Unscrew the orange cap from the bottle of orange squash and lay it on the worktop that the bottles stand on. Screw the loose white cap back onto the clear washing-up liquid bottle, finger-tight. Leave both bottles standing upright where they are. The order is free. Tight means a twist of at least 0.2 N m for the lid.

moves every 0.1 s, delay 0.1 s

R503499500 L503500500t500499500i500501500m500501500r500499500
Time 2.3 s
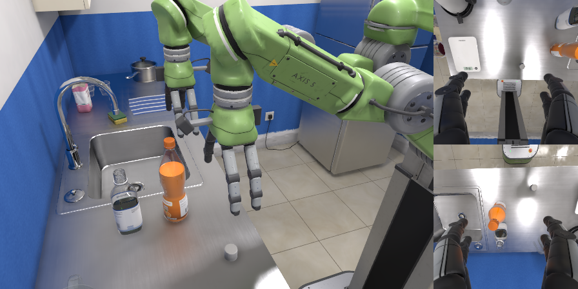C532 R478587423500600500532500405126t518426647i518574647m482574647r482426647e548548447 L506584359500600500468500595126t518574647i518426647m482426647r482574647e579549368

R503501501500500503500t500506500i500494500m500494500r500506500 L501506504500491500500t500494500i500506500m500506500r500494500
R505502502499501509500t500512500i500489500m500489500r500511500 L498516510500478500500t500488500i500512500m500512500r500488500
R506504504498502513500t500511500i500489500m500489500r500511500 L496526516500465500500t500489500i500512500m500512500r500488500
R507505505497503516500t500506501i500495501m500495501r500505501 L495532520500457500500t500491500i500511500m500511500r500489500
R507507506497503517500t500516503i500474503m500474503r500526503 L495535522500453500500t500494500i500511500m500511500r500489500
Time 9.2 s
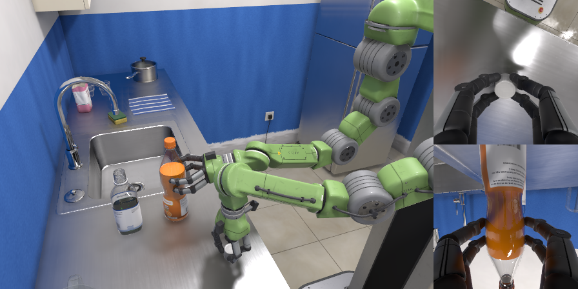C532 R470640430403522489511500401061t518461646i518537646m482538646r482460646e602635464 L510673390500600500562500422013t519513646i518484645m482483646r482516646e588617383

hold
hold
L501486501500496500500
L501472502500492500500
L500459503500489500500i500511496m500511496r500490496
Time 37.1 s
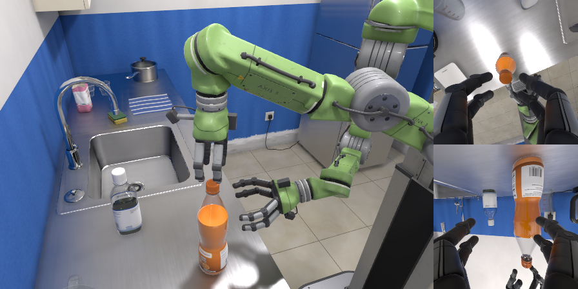C532 R518640395403522490510500401104t519440646i518560647m482560647r482440647e618640466 L498598384500600500514500599045t518530647i518469646m482470646r482530646e573555381

R494494468
R494496480
hold
R501498499
R502499501500499500500
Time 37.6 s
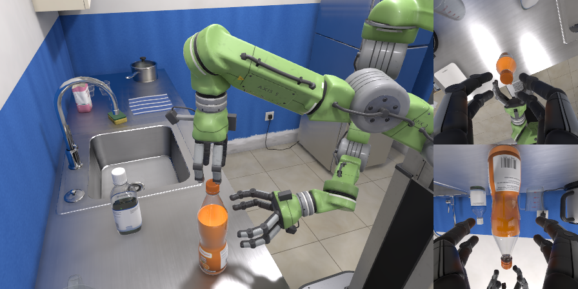C532 R515638386403522490511500401104t519440646i518560647m482560647r482440647e613639458 L498598384500600500514500599045t518530647i518469646m482470646r482530646e573555381

hold
hold
R488501499t500508500i500495500m500495500r500505500
R477503498
R472504497t500506500i500495500m500495500
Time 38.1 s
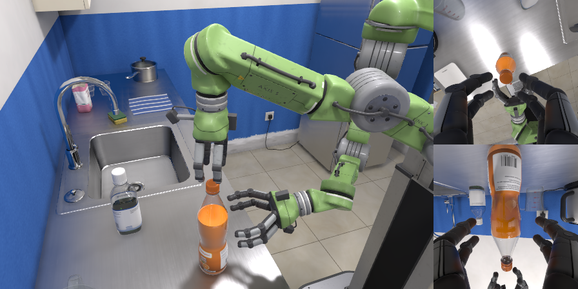C532 R510639385403522489511500401095t519446647i518557647m482557647r482443647e612639457 L498598384500600500514500599045t518530647i518469646m482470646r482530646e573555381

R474503497t500501500i500495500m500495500r500505500
R479502498i500495500m500495500r500505500
R485502499i500495500m500495500r500505500
R493500499t500502500i500495500m500495500r500505500
Rt500503500i500495500m500495500r500505500
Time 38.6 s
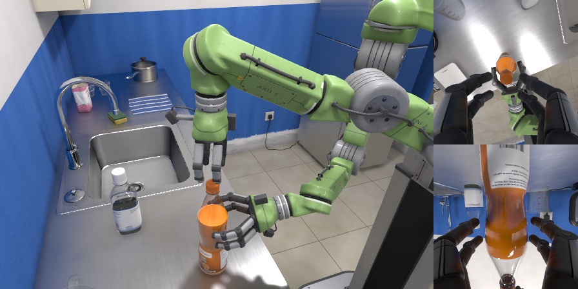C532 R500641384403522489511500401088t519447647i518551646m482551647r482449647e607638453 L498598384500600500514500599045t518530647i518469646m482470646r482530646e573555381

Rt500504500i500495500m500495500r500505500
Rt500504500i500495500m500495500r500505500
Rt500504500i500495500m500495500r500505500
Rt500503500i500495500m500495500r500505500
Rt500503500i500495500m500500501r500505500
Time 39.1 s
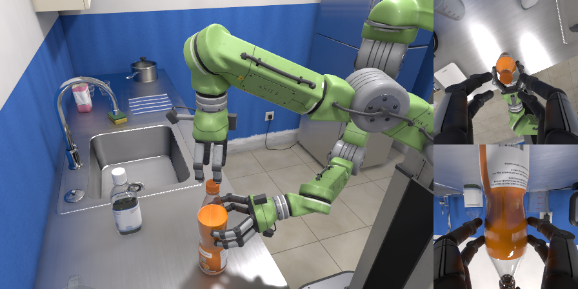C532 R500640384403522489511500401075t519453647i518544646m482545647r482455647e607638453 L498598384500600500514500599045t518530647i518469646m482470646r482530646e573555381

Rt500503500i500500501m500501500r500500499
Rt500504500i500501500r500499500
Rt500505500r500499500
Rt500505500r500501500
Ri500492500m500492500r500509500
